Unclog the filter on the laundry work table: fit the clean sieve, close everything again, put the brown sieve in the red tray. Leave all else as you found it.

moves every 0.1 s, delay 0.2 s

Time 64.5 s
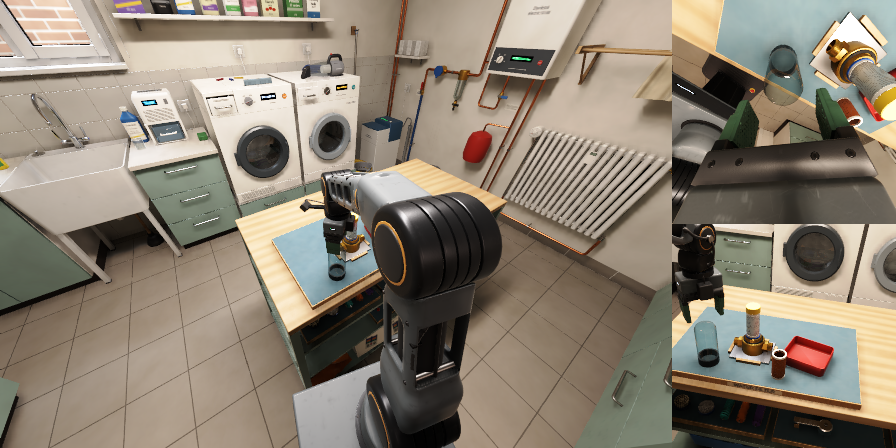C541 R504622365500600500526500597072e526543288

hold
R500502500
R501509500
R501519500
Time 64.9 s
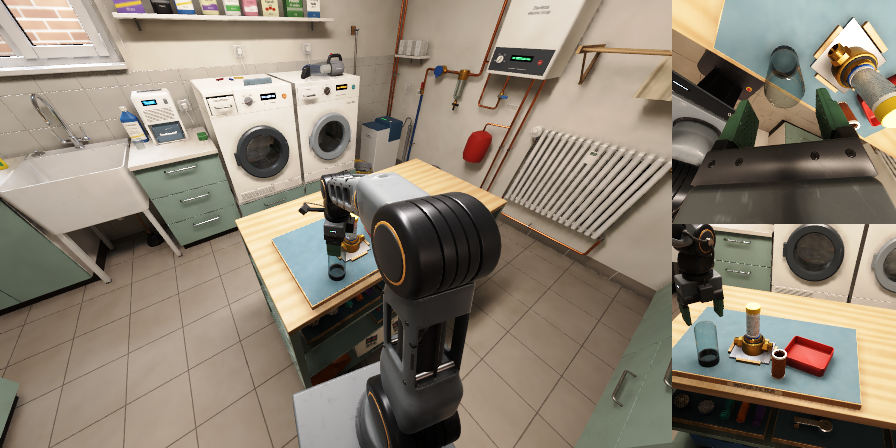C541 R503624364500600500520500598072e526543288

R501529500
R501533499
R500530500
R500523500
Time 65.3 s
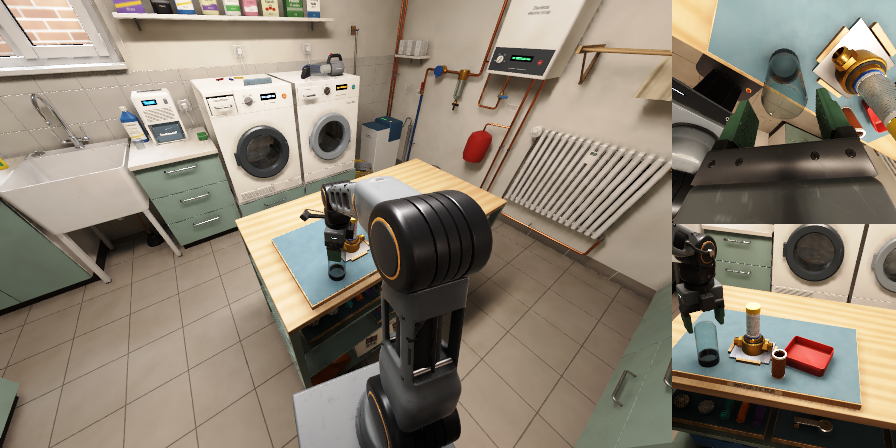C541 R504630364500600500520500598072e525544291

R500513500
R500504500
hold
R500500500500500500476
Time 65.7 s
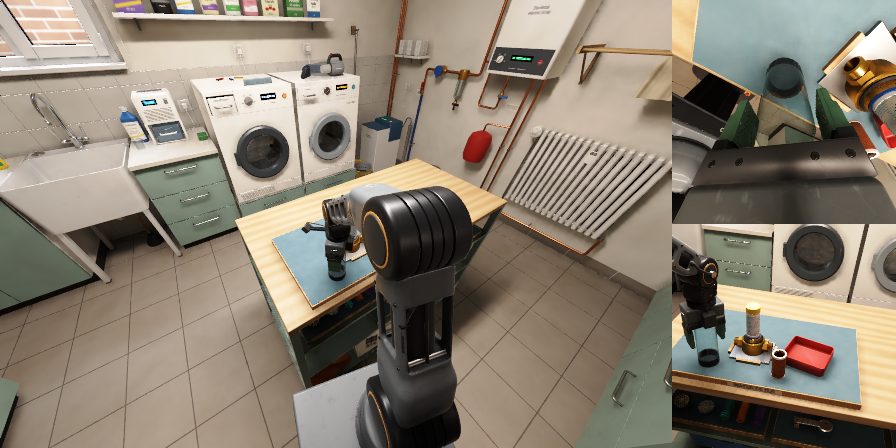C541 R504642364500600500520500598072e524546295

hold
hold
hold
hold
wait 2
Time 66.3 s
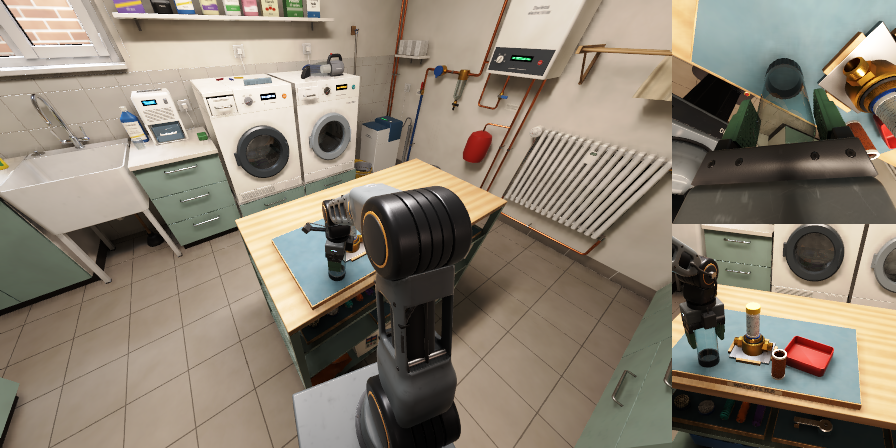C541 R504642364500600500520500598062e524546295

hold
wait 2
R500490500500497500500
R500478500500492500500
R500463500500481500500
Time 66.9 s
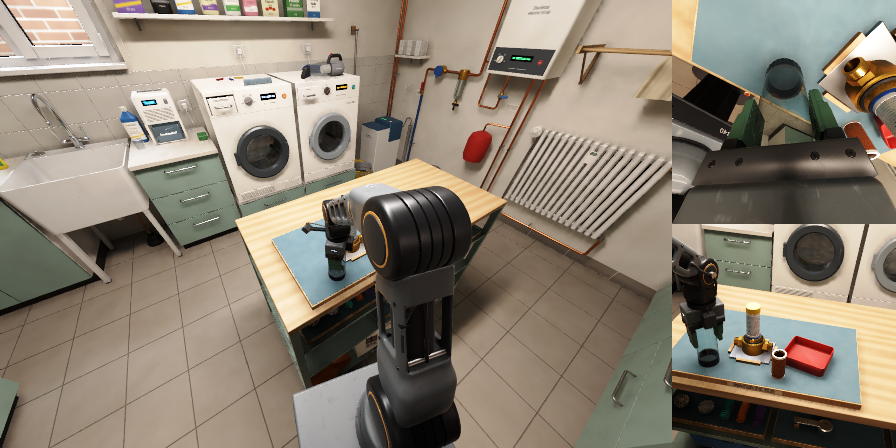C541 R504642364500600500520500598057e524546295

R500453500500471500500
R501447501500465500500
R502447504500463500500
R505450513500460500500
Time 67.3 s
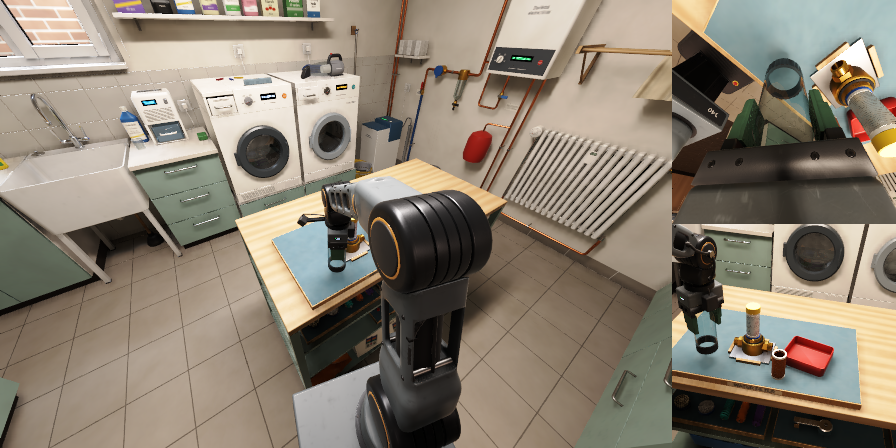C541 R504627364500600500493500600057e526544289

R509455522500457500500
R514466533500457500500
R518477543500458500500
R520488548500461499500
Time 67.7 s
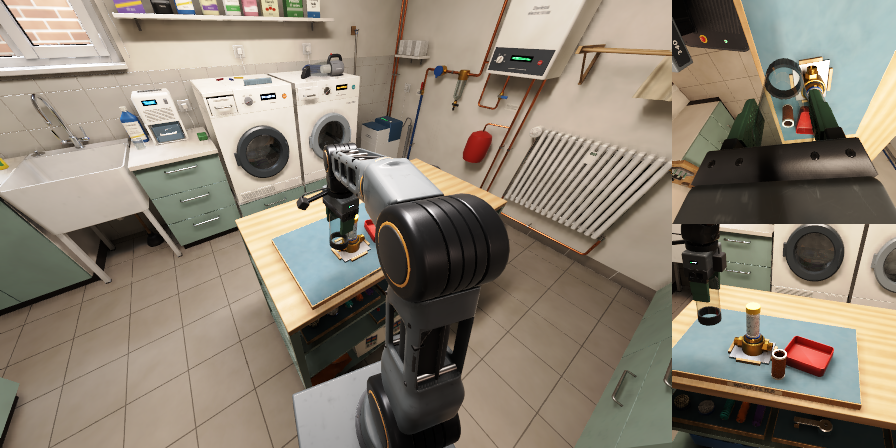C541 R506605369500600500438500578057e527543288

R520495546501464499500
R516500536501471500500
R510503524501480500500
R505503512501489500500
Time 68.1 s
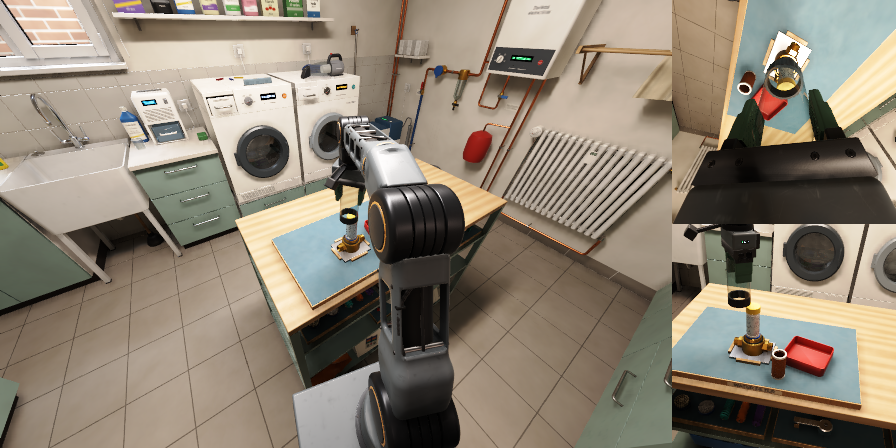C541 R513598386500600499407500536057e526550305

hold
hold
R499499500500500500500
hold
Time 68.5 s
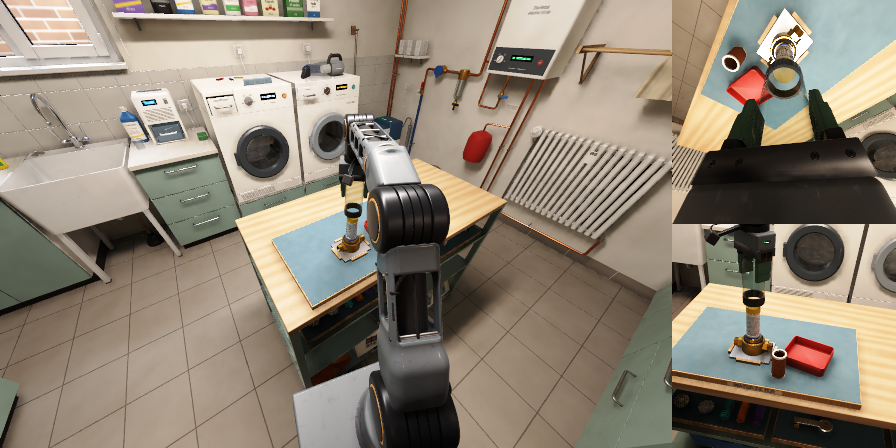C541 R517599395500600500401500511057e527554310

R500500500
R500501500
R500507500
R500514500
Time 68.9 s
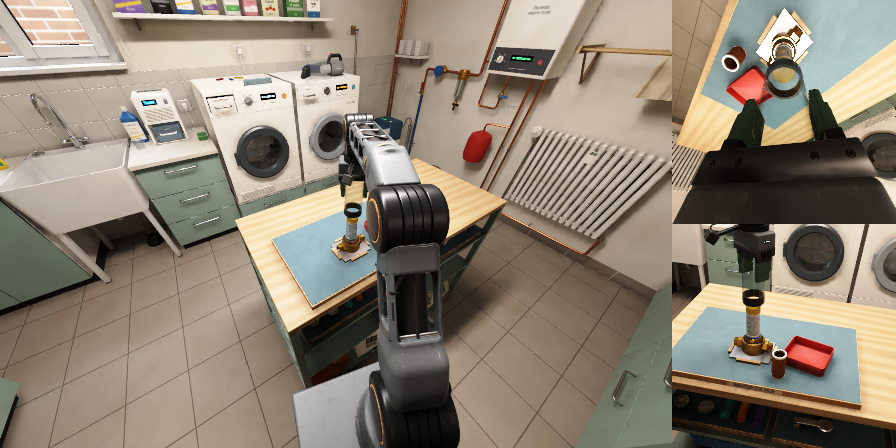C541 R517599395500600500401500511057e527554311

R500523500
R500529500
R500531500
R500531500
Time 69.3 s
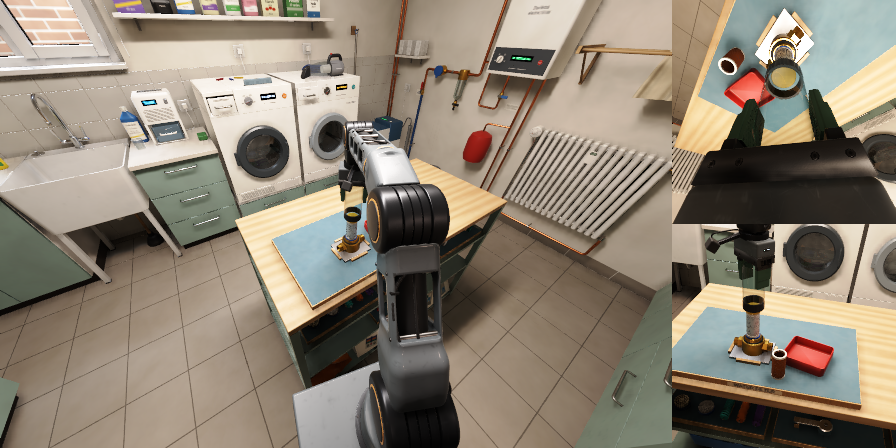C541 R517605395500600500401500511057e527554311

R500531500
R500530500
R500523500
R500514500
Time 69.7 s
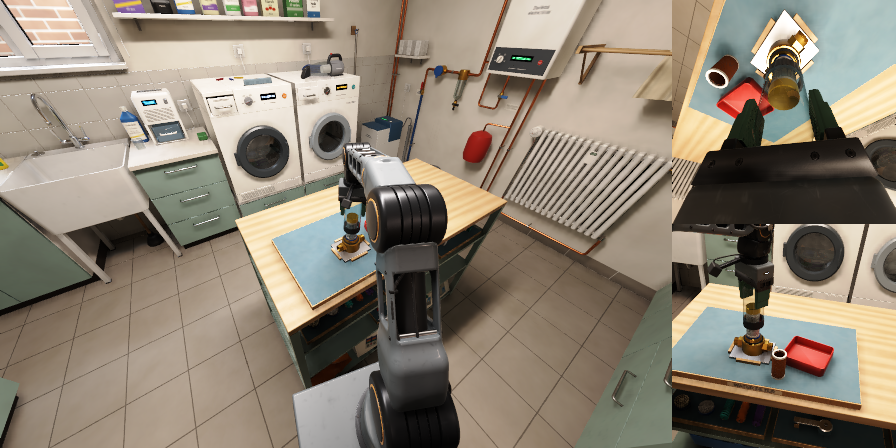C541 R517619395500600500401500511057e527555312

R500509499
R500507500
hold
R500502500
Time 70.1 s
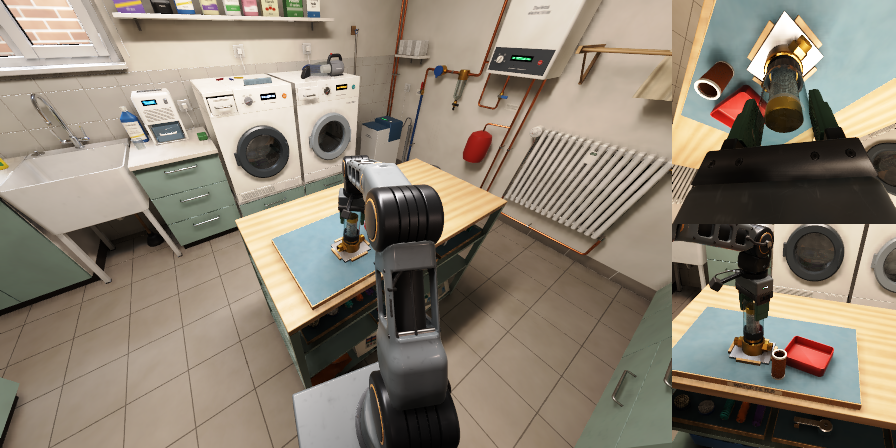C541 R517627395500600500401500511057e526555313

hold
hold
R500502500500525500500
R500502500500550500500
R500502500500559501500
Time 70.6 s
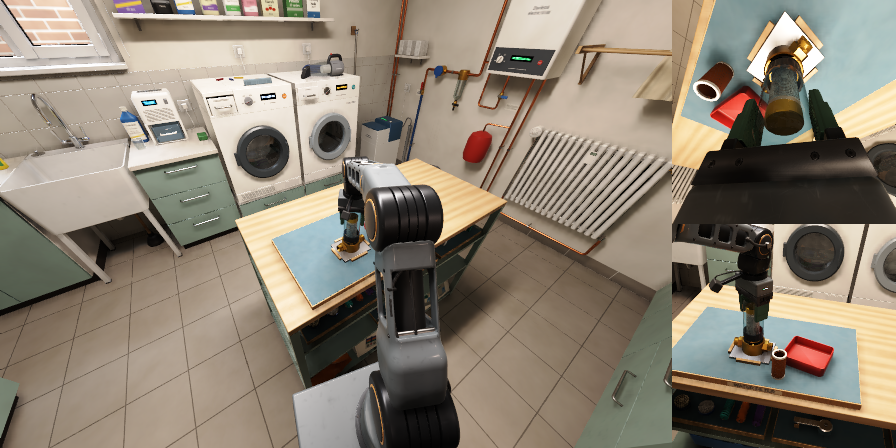C541 R517628395500600500401500515057e526556313

R500502500500559501500
R499502500500560501500
R499502500500560501500
R499502501500560501500
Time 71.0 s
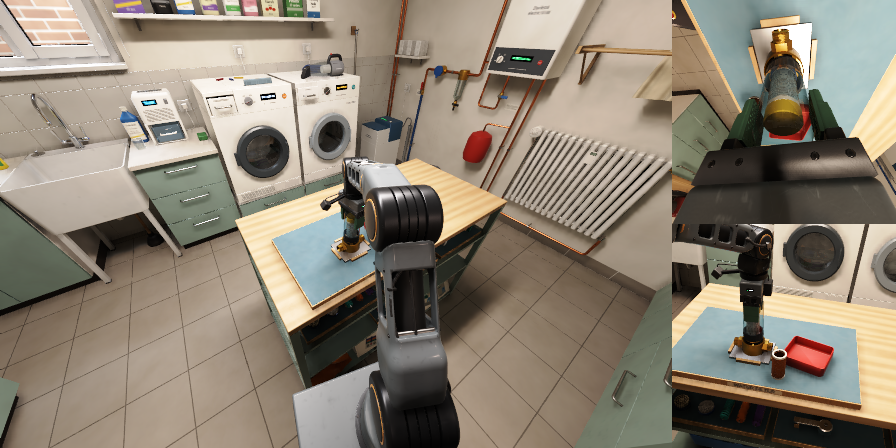C541 R517628395501600500448500586057e526556313

R499502501500561501500
R499502501500560501500
R499502501500559501500
R499502501500559501500
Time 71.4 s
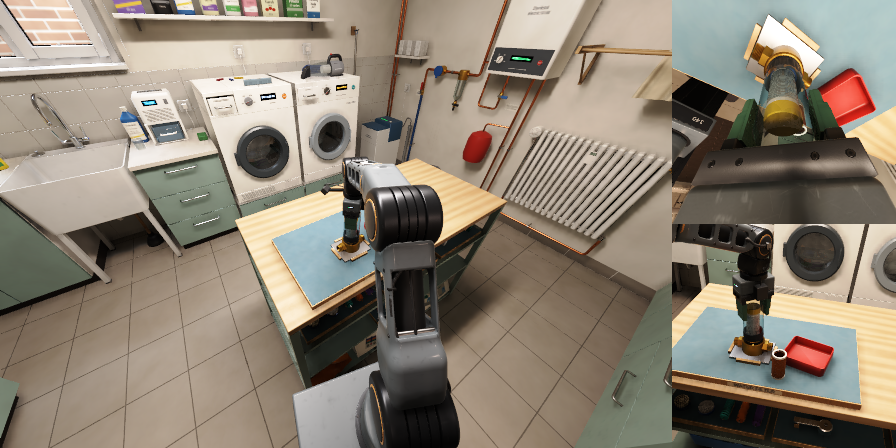C541 R517628395501600500535500594057e526556314

R499502501500560500500
R499502502500561500500
R500502502500560500500
R500502502500560500500
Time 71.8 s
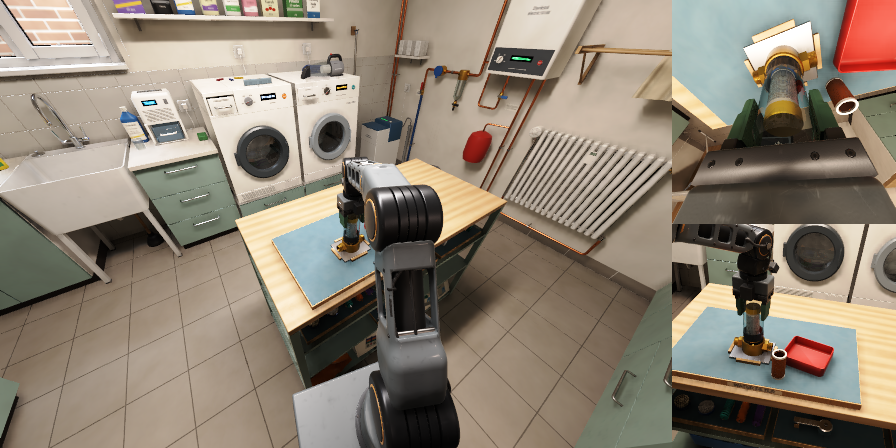C541 R517628395500600500595500532057e526556314

R500501502500560500500
R500501502500560500500
R500501502500560500500
R500501502500560500500
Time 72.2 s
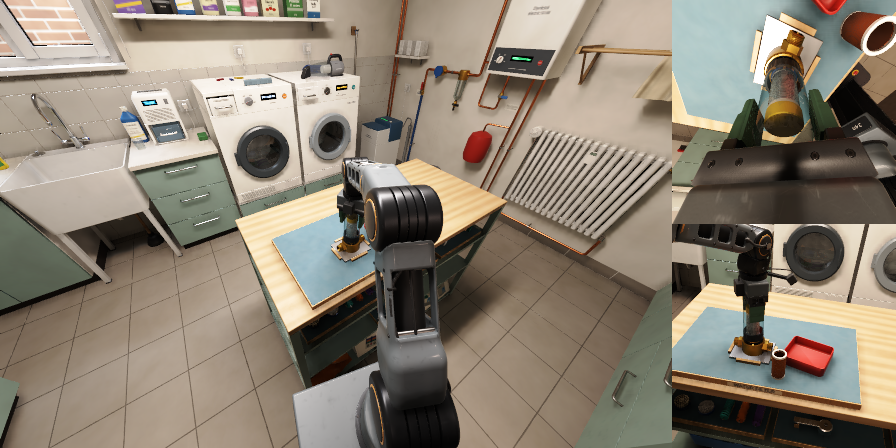C541 R517628395500600500584500446057e526556314

R500501501500561500500
R501501501500560500500
R501501501500560500500
R501501501500559500500
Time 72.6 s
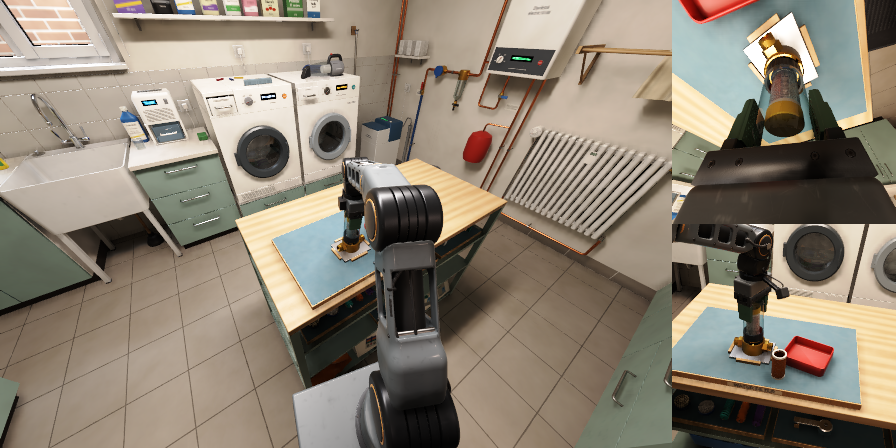C541 R517628395500600500509500400057e526556314

R501501501500559500500
R501501501500559500500
R500501500500555500500
R500501500500534500500
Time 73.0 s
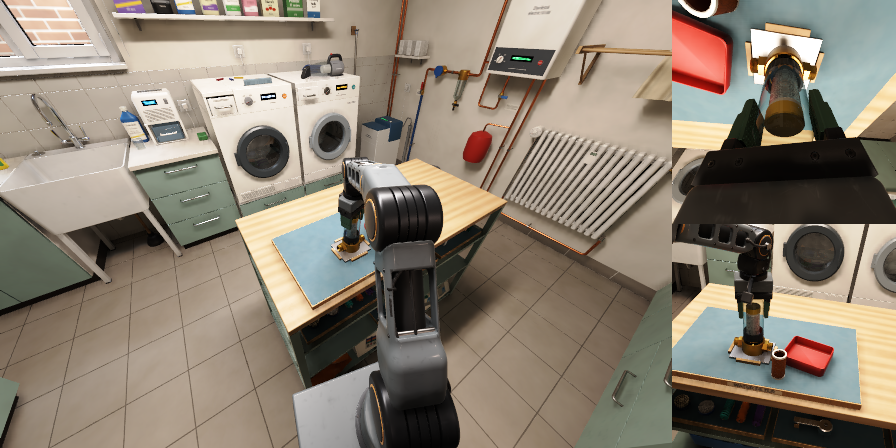C541 R517628395500600500428500431057e526556314

R500501500500512500500
hold
hold
R500501500500500500510
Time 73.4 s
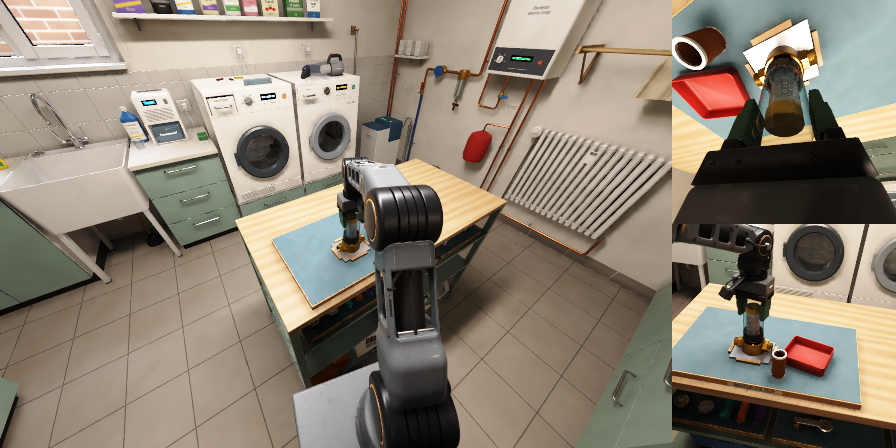C541 R517628395500600500406500466057e526556313

R500501500500500500509
hold
hold
R500500500500495500500
R500500500500475500500
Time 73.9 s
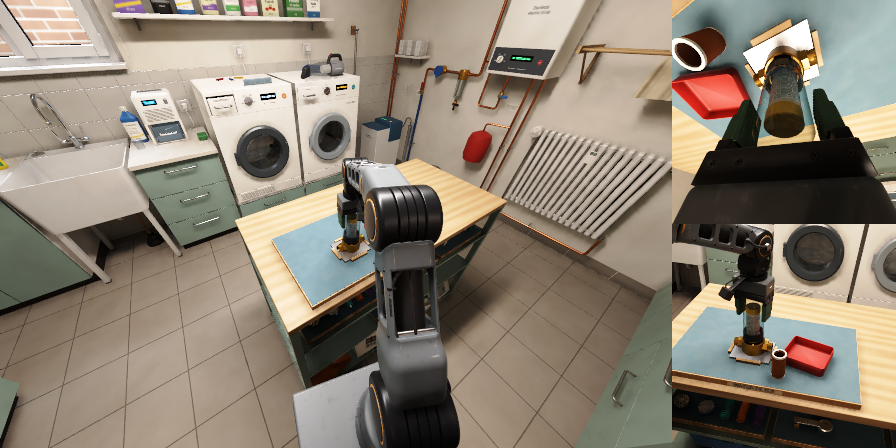C541 R517628395500600500406500466066e526556313

R500500500500453500500
R500500500500443500500
R500500500500440500500
R500500500500440500500
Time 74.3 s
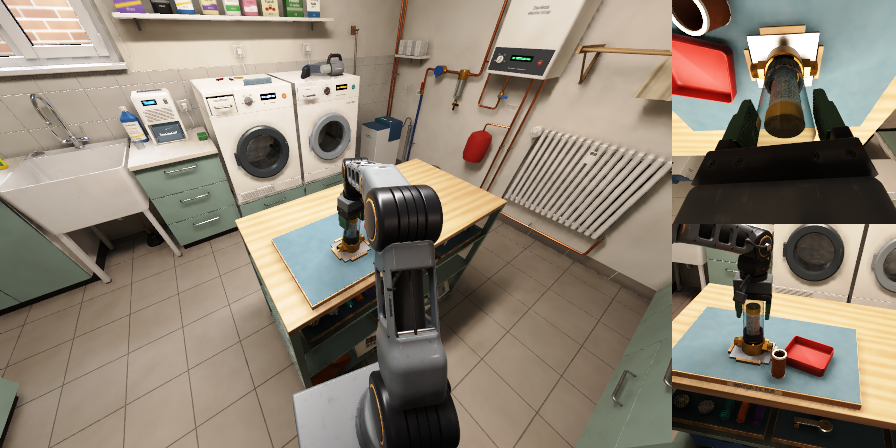C541 R517628395500600500432500427066e526556314

R500500500500441500500
R500500500500441500500
R500500500500440500500
R500500500500440500500
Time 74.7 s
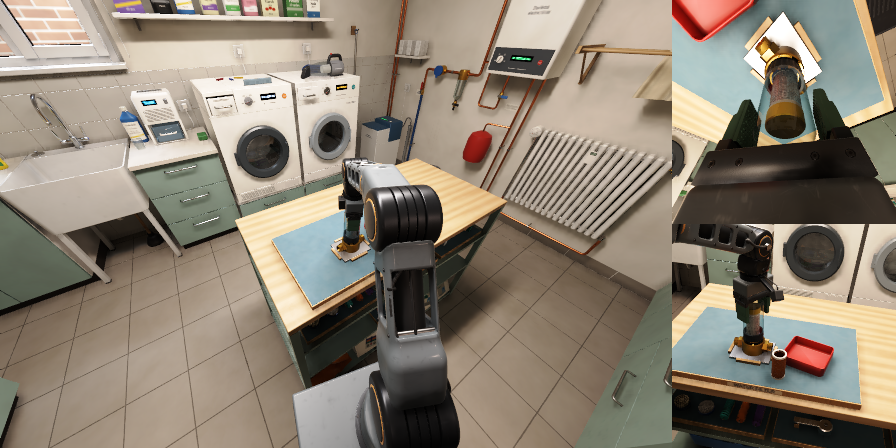C541 R517628395500600500514500401066e526556314

R500500500500441500500
R500500500500442500500
R500500500500441500500
R501500500500441500500
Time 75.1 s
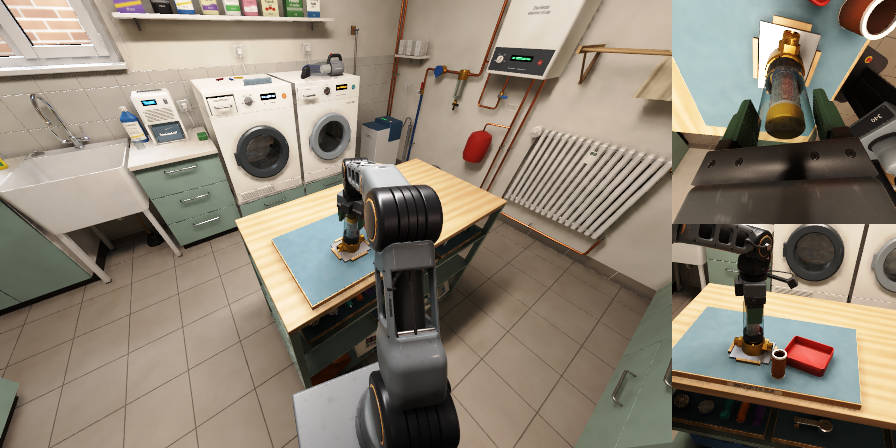C541 R517628395500600500587500450066e526556314

R501500500500441500500
R500500500500441500500
R499500500500442500500
R500500500500441500500
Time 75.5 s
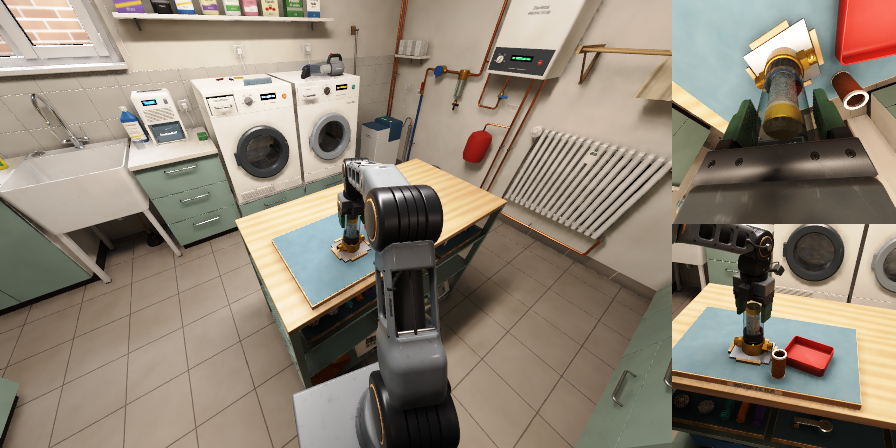C541 R517628395500600500593500537066e526556314

R500500500500441500500
R500500500501441500500
R500500500501441500500
R500499500500440500500
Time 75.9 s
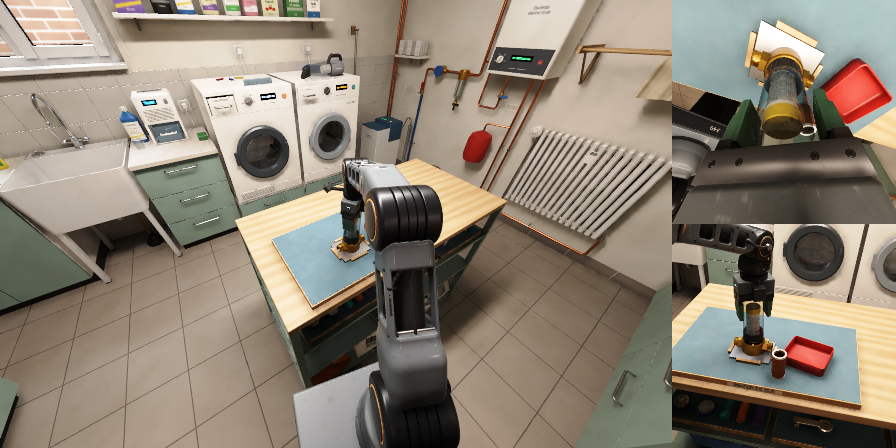C541 R517628395500600500530500595066e526556314

R500500500500441500500
R500500500500441500500
R500500500501441500500
R500500500501440500500
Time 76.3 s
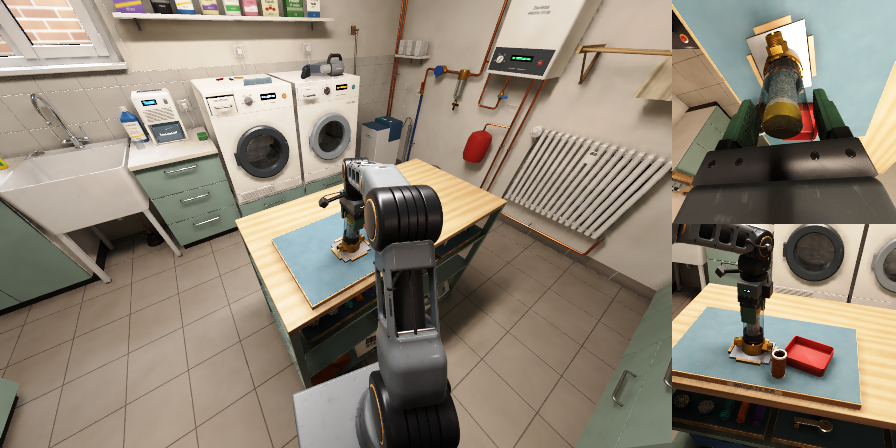C541 R517628395500600500444500583066e526556314

R500500500500445500482
R500500500500466500500
R500500500500489500500
hold
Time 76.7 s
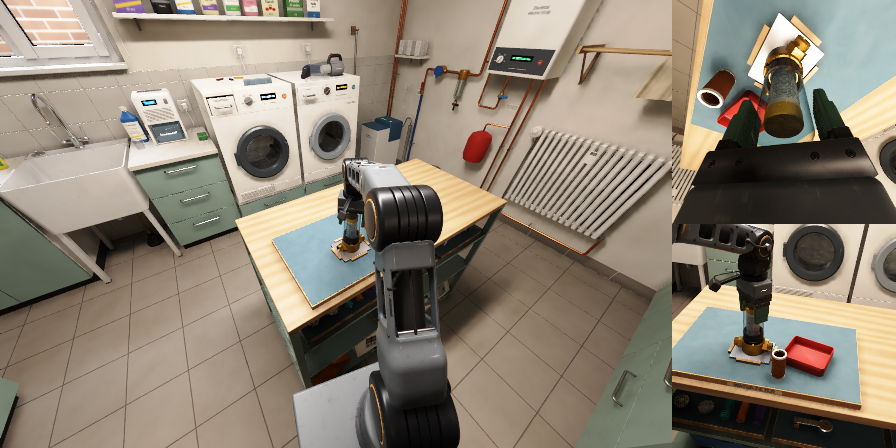C541 R517628395500600500401500515066e526556314

hold
hold
R500500500500504500500
R500500500500525500500
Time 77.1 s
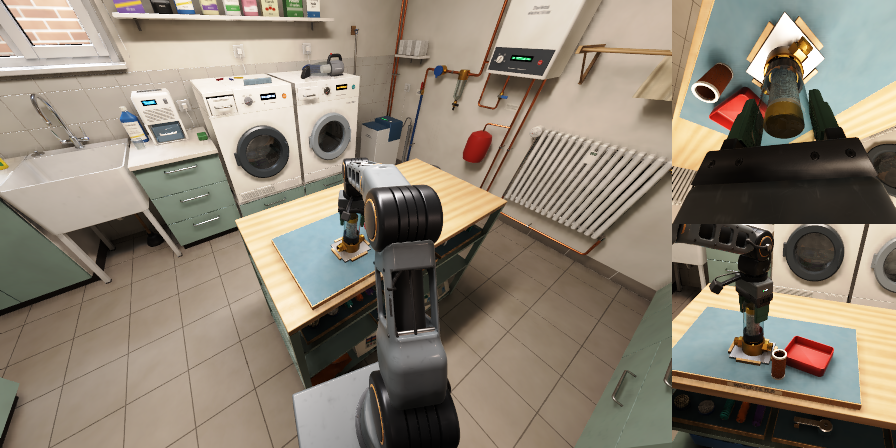C541 R517628395500600500401500511057e526556314

R500500500500548500500
R500500500500557500500
R500500500500559500500
R499500500500559500500
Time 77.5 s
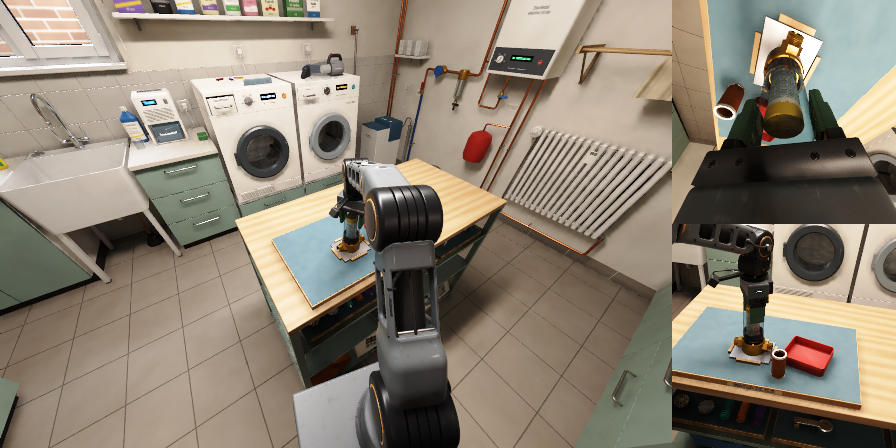C541 R517628395500600500417500556057e526556314

R499500500500559500500
R499500500500559500500
R499500501500559500500
R499500501500559500500
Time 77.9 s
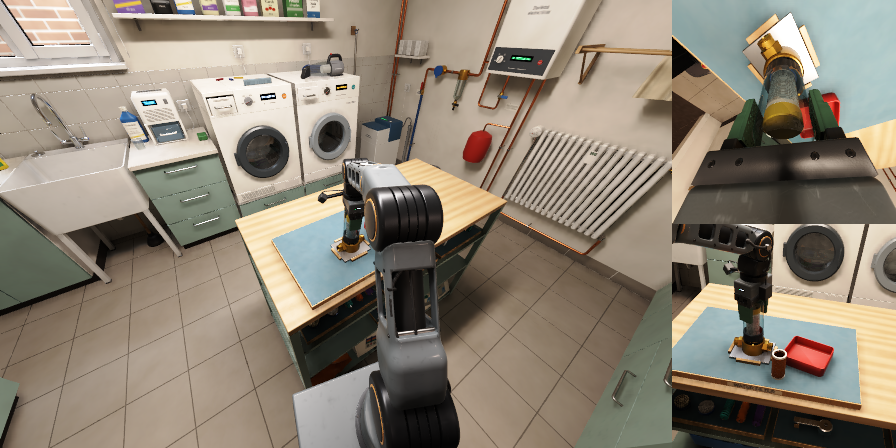C541 R517629395500600500492500600057e526556313

R499500501500558500500
R499500501500559501500
R499500501500559501500
R499500501500559501500
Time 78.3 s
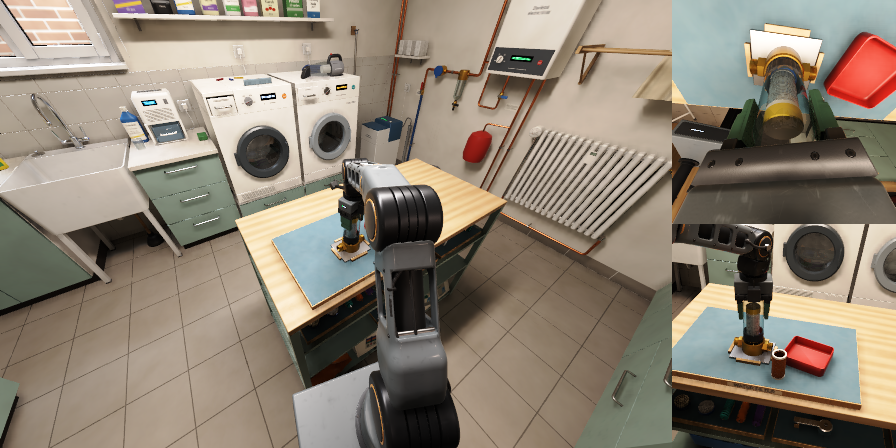C541 R517629395501600500572499569057e526556314

R499500501500559501500
R500500502500559501500
R500500502500560501500
R500500502500560501500
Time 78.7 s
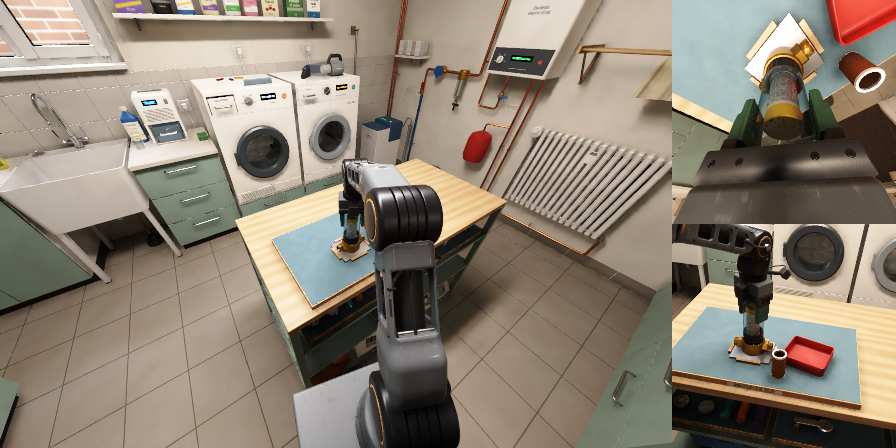C541 R517629395501600500599499487057e526556313

R500500501500560501500
R500500501500559501500
R500500501500559501500
R500500501500560501500
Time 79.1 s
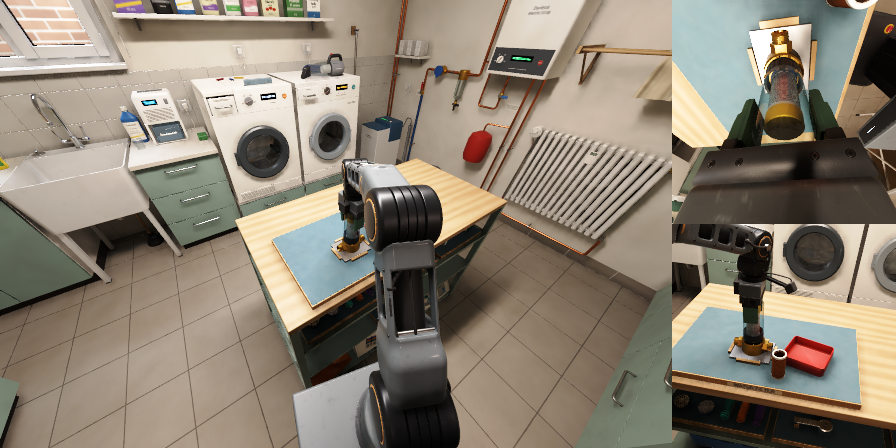C541 R517629395501600500551499414057e526556314

R500500501500558500500
R500500501500558500500
R500500501500560500500
R500500501500560500500
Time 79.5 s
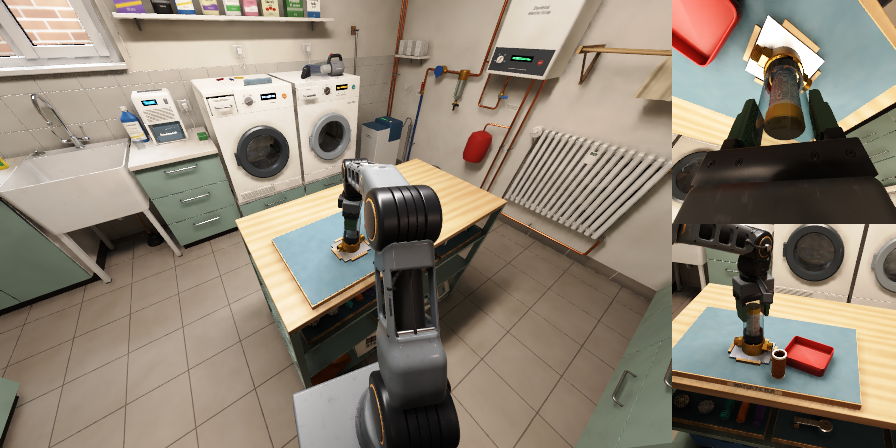C541 R517629395500600500465500406057e526556314

R500500500500555500500
R500500500500534500500
R500500500500511500500
R500500500500502500500
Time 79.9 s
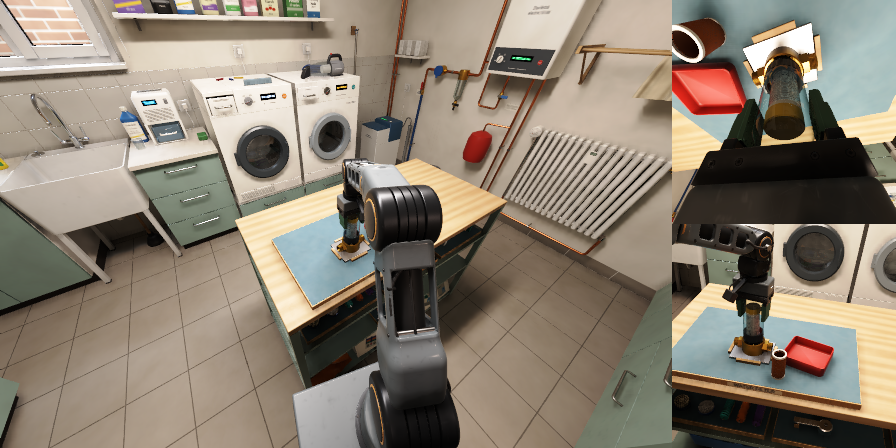C541 R517629395500600500407500462057e526556314

hold
hold
R500500500500500500510
R500500500500500500508
hold
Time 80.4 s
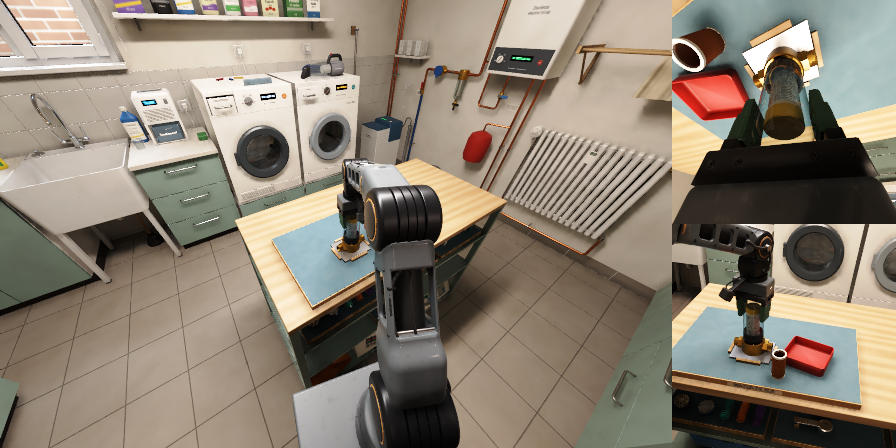C541 R517629395500600500406500466057e526556314

hold
R500500500500496500500
R500500500500475500500
R500500500500453500500
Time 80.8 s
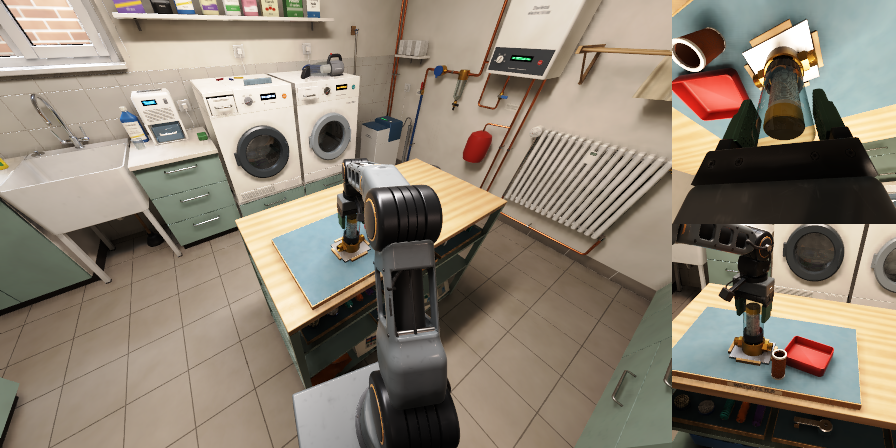C541 R517629395500600500406500466065e526556314

R500500500500443500500
R500500500500441500500
R500499500500440500500
R500499500500441500500
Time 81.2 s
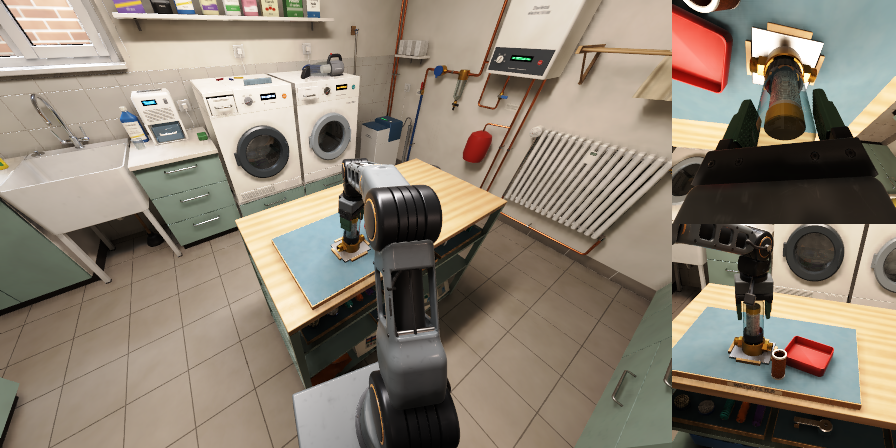C541 R517629395500600500450500413065e526556314

R500500500500441501500
R500500500500441501500
R501500500500441500500
R501500500501442500500
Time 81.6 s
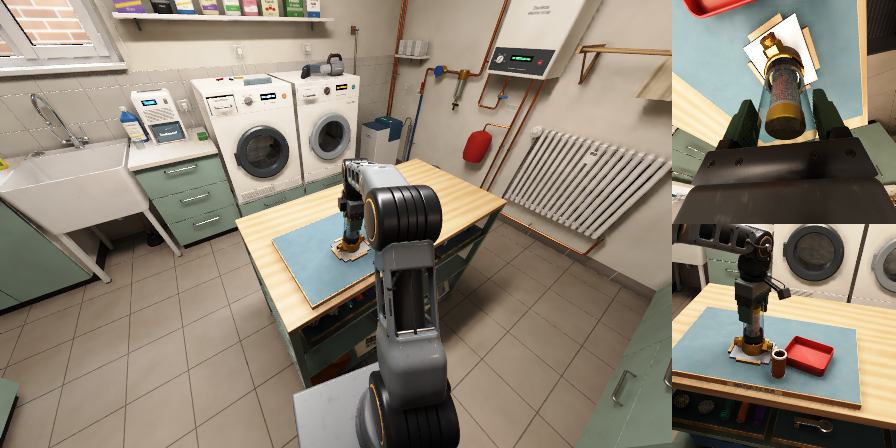C541 R517629395500600500537500407065e526556314

R500500500501441500500
R500500500500441500500
R500500500500440500500
R500500500500442500500
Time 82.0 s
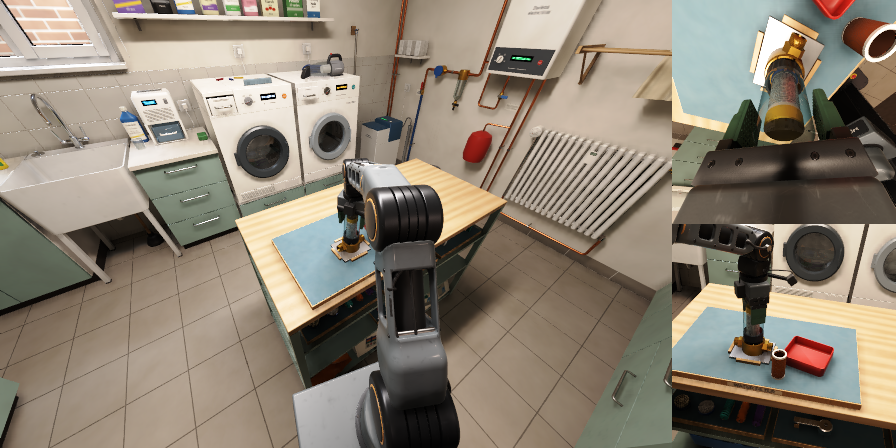C541 R517629395500600500596500471065e526556313

R500500500500441500500
R500500500500441499500
R500500500501440500500
R500500500500441500500
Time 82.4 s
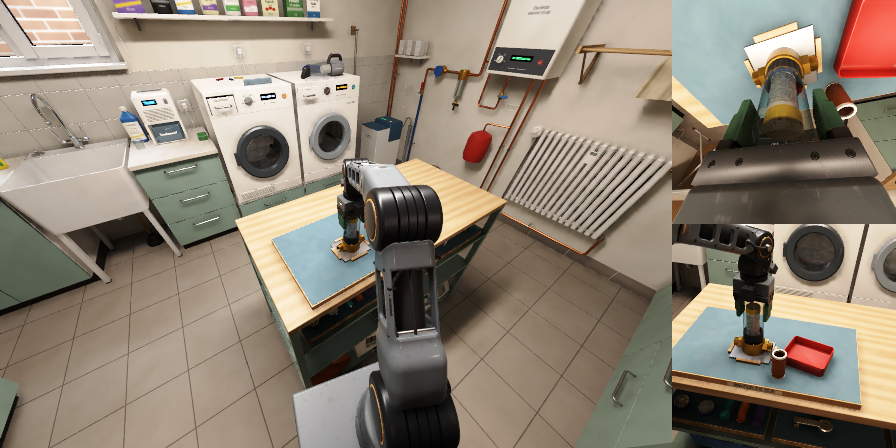C541 R517629395500600500583500556065e526556314

R500500500500442500500
R499500500500441500500
R500500500501440500500
R500500500501440500500
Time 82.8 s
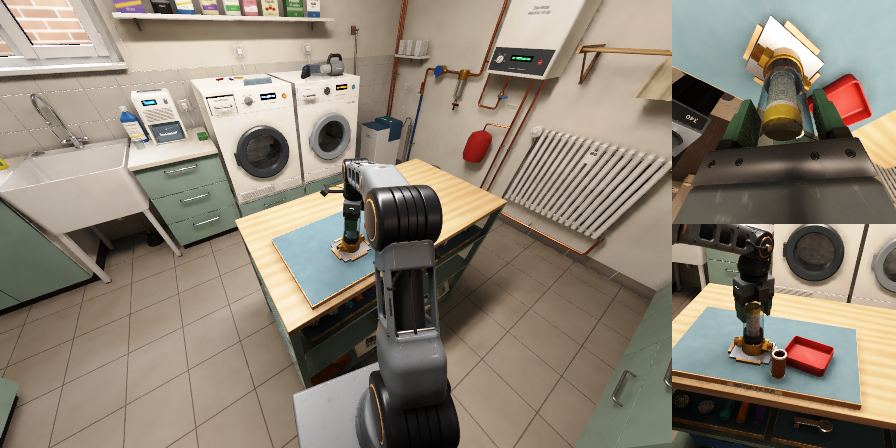C541 R517629395500600500508500600065e526556314

R500500500500441500500
R500500500500441500500
R500500500500441500500
R500500500500445500483
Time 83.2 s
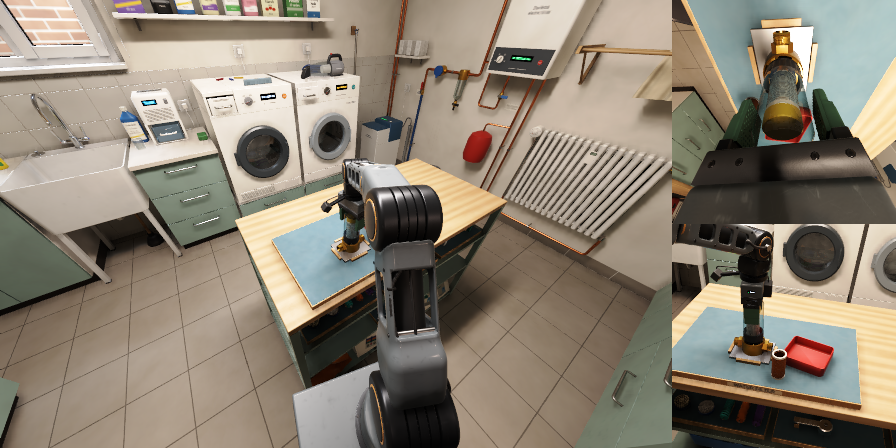C541 R517629395500600500427500568065e526556314

R500500500500466500500
R500500500500488500500
hold
hold
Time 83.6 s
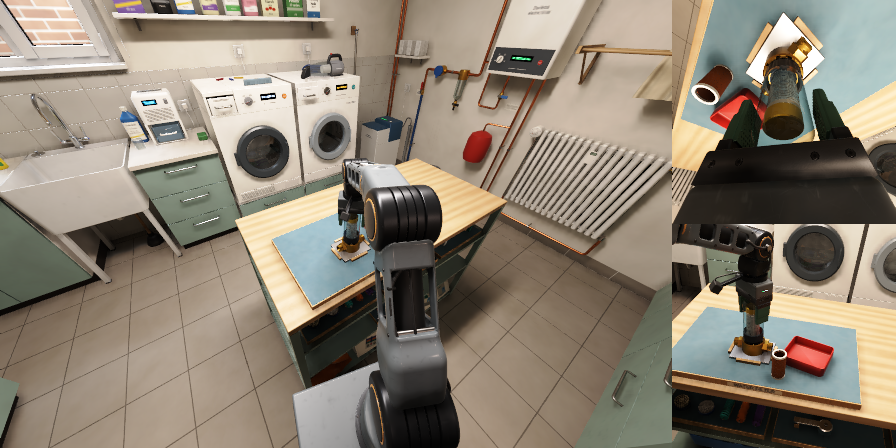C541 R517629395500600500401500511065e526556314

hold
R500500500500504500500
R500500500500525500500
R500500500500548500500
